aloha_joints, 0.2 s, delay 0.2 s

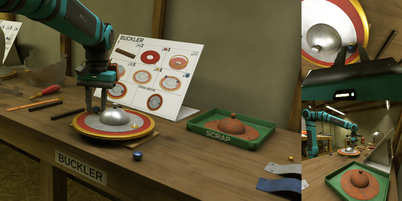R joints -42 -4 110 0 74 -2, 463 365 56, 0 -1 -100, -70 71 0, 35. Camera 58 -403 342, 61 74 -28, 79 -61 7
[-0.739, -0.075, 1.919, -0.005, 1.298, -0.040, 0.32]

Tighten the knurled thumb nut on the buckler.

[-0.737, -0.078, 1.922, 0.000, 1.292, -1.118, 0.32]
